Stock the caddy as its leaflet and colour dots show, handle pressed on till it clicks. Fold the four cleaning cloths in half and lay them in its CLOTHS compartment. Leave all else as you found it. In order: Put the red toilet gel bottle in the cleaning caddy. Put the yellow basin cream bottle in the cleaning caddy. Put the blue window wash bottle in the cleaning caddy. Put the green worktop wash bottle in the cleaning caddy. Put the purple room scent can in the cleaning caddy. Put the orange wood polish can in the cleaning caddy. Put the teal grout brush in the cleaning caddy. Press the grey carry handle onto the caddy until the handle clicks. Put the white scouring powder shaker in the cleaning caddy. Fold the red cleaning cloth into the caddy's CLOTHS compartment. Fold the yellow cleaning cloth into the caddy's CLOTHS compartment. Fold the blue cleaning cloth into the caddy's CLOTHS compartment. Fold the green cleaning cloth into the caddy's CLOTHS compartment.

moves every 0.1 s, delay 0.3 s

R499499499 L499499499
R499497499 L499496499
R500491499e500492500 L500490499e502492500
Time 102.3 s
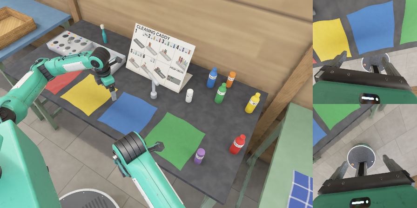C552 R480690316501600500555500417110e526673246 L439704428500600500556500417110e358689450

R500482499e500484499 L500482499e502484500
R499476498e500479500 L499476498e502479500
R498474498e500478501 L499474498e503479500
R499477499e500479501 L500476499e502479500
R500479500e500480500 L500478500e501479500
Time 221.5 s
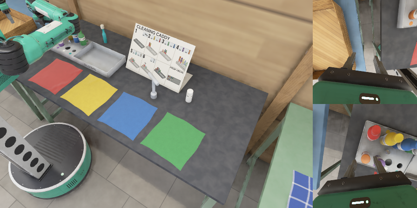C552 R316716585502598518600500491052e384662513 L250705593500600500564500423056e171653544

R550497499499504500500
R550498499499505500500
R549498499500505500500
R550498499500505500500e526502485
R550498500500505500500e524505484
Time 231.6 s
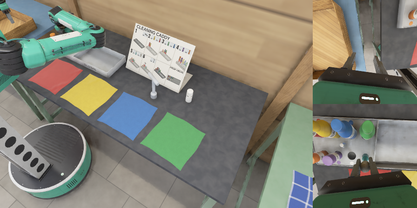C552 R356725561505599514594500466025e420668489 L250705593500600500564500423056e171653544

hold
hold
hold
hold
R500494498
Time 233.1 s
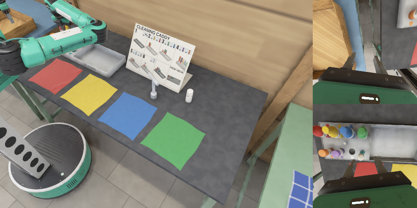C552 R361706556505599513594500465056e426659486 L250705593500600500564500423056e171653544

R538496473497502501500
R538496473497502501500
R538496473498502500500
R534497475498502500500
R530497479498502501500
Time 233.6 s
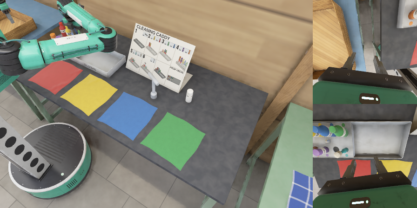C552 R382704542503600509592500461056e440658467 L250705593500600500564500423056e171653544

R522498484
R514498489499501500500
R507498495
hold
hold
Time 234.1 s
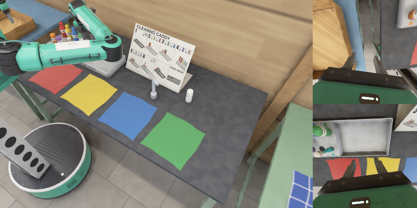C552 R399702529502600506591500458056e448656449 L250705593500600500564500423056e171653544

hold
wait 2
B500498500
B500492499
B499483497
B498474495
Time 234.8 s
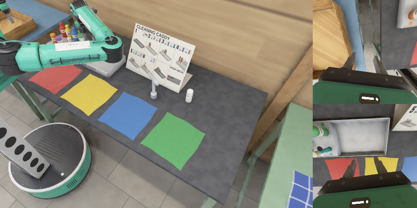C552 R400702528503600505591500458056e449656448 L250705593500600500564500423056e171653544

B498465494
B497457493
B497450492
B497445491
B496440490
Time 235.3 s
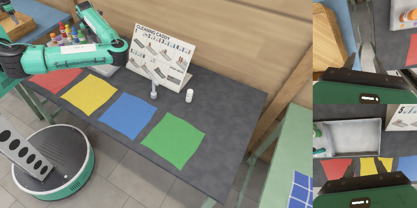C552 R411702522503600505590500457056e459656440 L262705589500600500563500422056e183653540

B495436489
B496433489
B496432489
B495432489
B495433488
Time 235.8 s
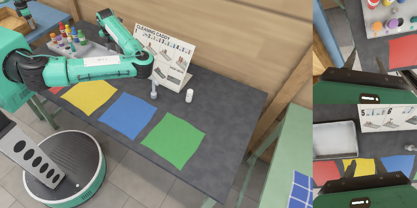C552 R442702502503600505588500453056e486656419 L295705574500600500560500420056e214653529

R499499498 B496435489
B496439490
B496444491
B497449491
B498456492
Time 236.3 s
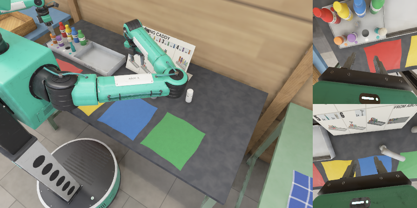C552 R478702477503600505586500450056e518656393 L334705556500600500557500418056e251653514

B498464494
B498472495
B499481497
B499490498
hold
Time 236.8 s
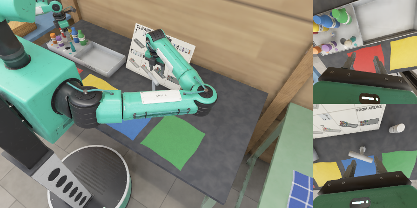C552 R503702458503600505585500447056e540656373 L362705542500600500554500416056e277653503

hold
hold
hold
hold
R505500498500500500506 L506498495500502500496
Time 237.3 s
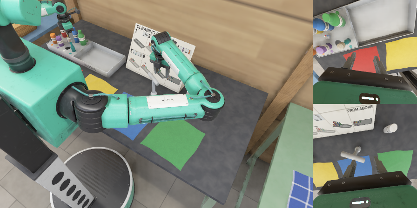C552 R507702455503600505584500446056e544656369 L367705539500600500553500415056e282653500

R509500499500501500500 L512499491500503500500
R517501499500502501500 L521499485500506500500
R524501499499502501500 L530499480500509500500
R529502499499502500500 L537498476500511500500
R532502499499503500500 L541499473500512500500
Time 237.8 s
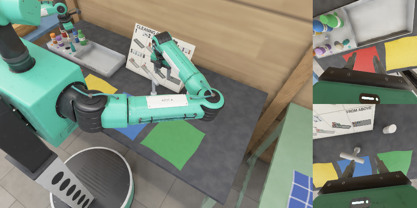C552 R509702455503600505584500446062e544656368 L369705537500600500551500414052e283653501

R533502498499503501500 L542499472500512500500e534505518
R533502498499503501500 L541499472500512500500e535503517
R533502499500503500500 L541498473500512500500
R533502499500503500500 L541499473500512500500
R532503499499503500500 L541499472500512499500
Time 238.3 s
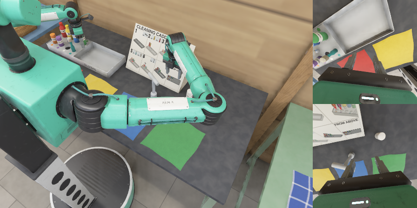C552 R525703454502600502581500442062e545655363 L389705524500600500533500406052e297656509

R531505499499503500500 L541498472500512499500
R528511499499503500500 L541498473500512500500
R524517499 L541499473500512500500e546502508
R515525500500501500500 L540499473500512499500e545499506
R506529499500501500500 L540499473500512499500e546502503
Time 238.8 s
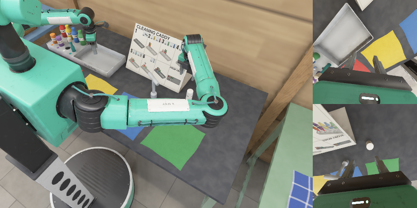C552 R543706454500600501578500437062e545655361 L412705509500600500510500401052e319659516

R501529499 L540499473500512500500e549504500
R500525499 L540498474500512500500e548502498
R499518499 L540499474500513499500e546500496
R499510500 L540499475500514499500
R498504500 L538499477500515500500
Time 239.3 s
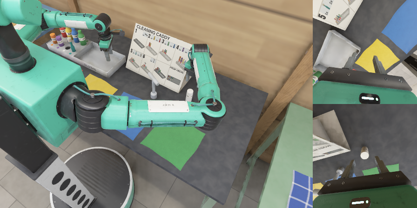C552 R551720454500600500576500435062e545660361 L434705494499600501487500401052e345660518

L536500480500516500500
L535500482500517499500
L534500483500516499500
L533499484500516499500
L533499484500517499500
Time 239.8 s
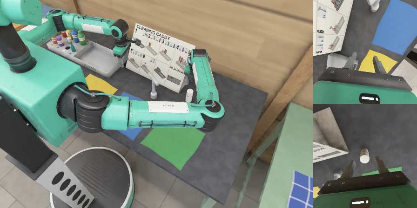C552 R551726454500600500576500435062e544662361 L456705481499600500460500408052e370660513

L533500483500516499500
L533500483500516500500
L533499483500516500500e534494480
L533499483500516499500e533493479
L530500485500515499500
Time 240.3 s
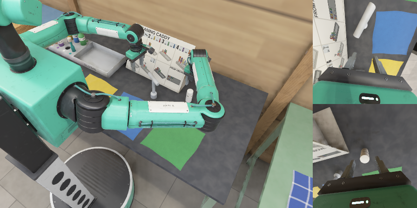C552 R551726454500600500576500435062e544662361 L476705471500600500434500425052e389659505

L526500487500513499500
L519499491501509499500
L511499494501506499500
L504499496500503499500
hold
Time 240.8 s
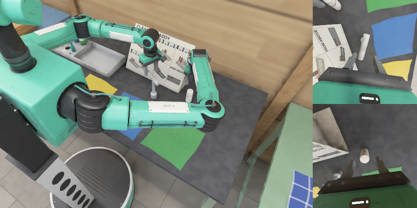C552 R551726454500600500576500435062e544662361 L493706463499600500415499447052e406656494

hold
R499499499
hold
hold
R498498500 L498499500
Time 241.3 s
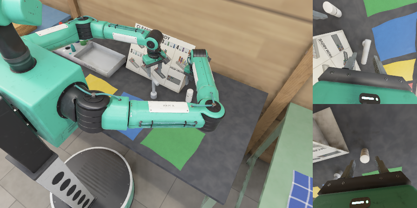C552 R551726454500600500576500435062e544662361 L497705461500600500412500452052e409656491

L497498501
hold
R498499500
hold
hold
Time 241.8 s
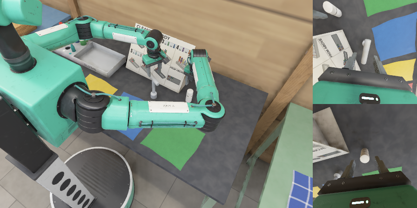C552 R551726454500600500576500435062e544662361 L496705461500600500412500452052e408656492

R499501500 L498502499
R498503499 L498505499
R498506499 L498509500
R498509499 L498512500
R497511499 L498516499
R497512498 L498518499
